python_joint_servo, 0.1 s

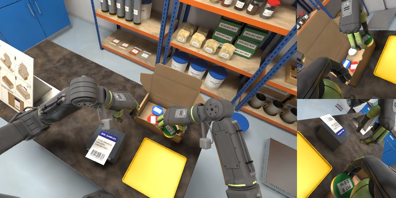R joints 56 34 -48 87 91 -86 -60, 490 -121 124, 7 2 -100, -18 98 1, 48, tips 15 15 124, 24 78 125, 7 78 125, -10 42 56, -22 42 51. L joints 42 19 -39 122 37 -100 24, 437 42 164, 0 0 -100, -83 56 0, 32, tips 15 -24 125, 24 -70 125, 7 -71 125, -10 -40 67, -21 -40 60. Torso joints 422. Base. Camera 182 -128 702, 55 20 -81, 43 -90 7
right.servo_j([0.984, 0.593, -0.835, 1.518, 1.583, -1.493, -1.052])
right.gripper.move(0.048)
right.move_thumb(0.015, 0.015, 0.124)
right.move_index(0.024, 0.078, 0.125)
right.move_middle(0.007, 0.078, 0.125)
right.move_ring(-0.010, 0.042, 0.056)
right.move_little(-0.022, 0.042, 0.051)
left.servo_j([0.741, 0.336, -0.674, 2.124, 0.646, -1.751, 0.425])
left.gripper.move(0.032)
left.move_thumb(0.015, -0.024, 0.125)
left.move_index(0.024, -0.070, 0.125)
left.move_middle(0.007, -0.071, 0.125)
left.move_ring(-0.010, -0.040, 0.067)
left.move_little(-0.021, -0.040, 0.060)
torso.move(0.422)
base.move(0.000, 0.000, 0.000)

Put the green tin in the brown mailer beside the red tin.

right.servo_j([1.019, 0.505, -0.851, 1.363, 1.494, -1.416, -1.009])
right.gripper.move(0.033)
right.move_thumb(0.016, 0.037, 0.120)
right.move_index(0.023, 0.066, 0.123)
right.move_middle(0.006, 0.066, 0.122)
right.move_ring(-0.010, 0.043, 0.056)
right.move_little(-0.021, 0.041, 0.051)
left.servo_j([0.741, 0.336, -0.674, 2.125, 0.646, -1.752, 0.426])
left.move_thumb(0.014, -0.023, 0.125)
left.move_index(0.024, -0.070, 0.126)
